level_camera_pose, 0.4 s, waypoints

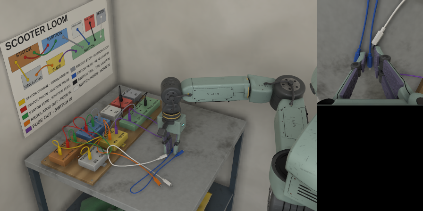R 39 870 1029, 2 100 3, -89 0 46, 17. Base. Camera 892, -1 56 83, 100 1 0
R510718507502600503411500546017 B500500500

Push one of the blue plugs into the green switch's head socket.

R510718507502600503411500546000
